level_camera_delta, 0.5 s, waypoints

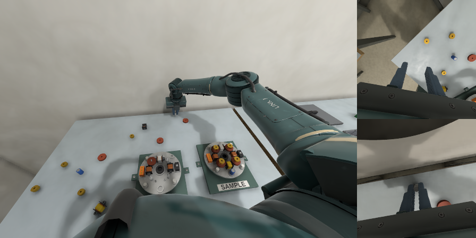R -19 476 575, -5 97 22, 99 1 16, 10. L -525 320 94, 0 100 0, 75 0 66, 40. Base. Camera 1300, 0 68 74, 100 0 0

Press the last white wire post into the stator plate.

R498442462500508500490 L500500500 B500500500
